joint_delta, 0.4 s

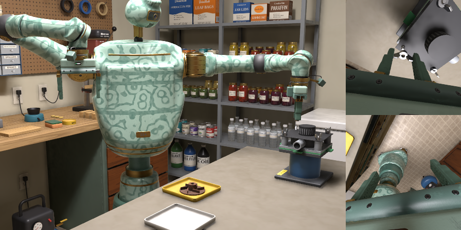R joints 146 54 -123 124 -93 100 -151, 362 -242 332, 0 0 -100, 0 -100 0, 110. L joints 96 94 -87 95 -127 115 28, 346 580 222, -1 -1 -100, 91 -41 -1, 39. Torso joints 373. Base. Camera 1687 -214 493, -96 21 -18, 22 98 0

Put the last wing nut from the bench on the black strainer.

L494502492501510479510494
